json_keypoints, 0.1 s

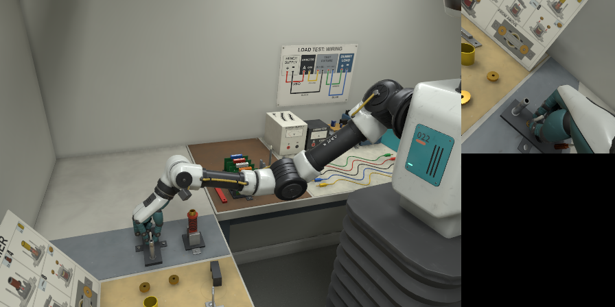R 605 -364 42, -1 8 -100, 100 10 0, 0, tips 15 35 125, 16 56 127, 6 43 75, -10 40 67, -21 39 60. Base. Camera 679 419 705, -33 -83 -45, -93 36 3
{"arm": {"points": [605.4, -373.3, 162.0, 594.7, -364.6, 42.4, 614.6, -362.7, 42.4], "thumb": [14.5, 35.3, 125.2], "index": [15.9, 56.3, 126.8], "middle": [6.1, 43.5, 74.7], "ring": [-9.8, 40.0, 66.6], "little": [-20.7, 39.1, 59.7]}, "base": [0.0, 0.0, 0.000]}

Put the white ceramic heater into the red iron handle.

{"arm": {"points": [605.1, -373.1, 166.3, 594.2, -364.4, 46.6, 614.1, -362.5, 46.6], "thumb": [15.6, 42.6, 122.8], "index": [16.9, 51.6, 123.9], "middle": [6.1, 43.5, 72.3], "ring": [-9.8, 40.0, 64.1], "little": [-20.7, 39.1, 56.7]}, "base": [0.0, -0.1, 0.000]}
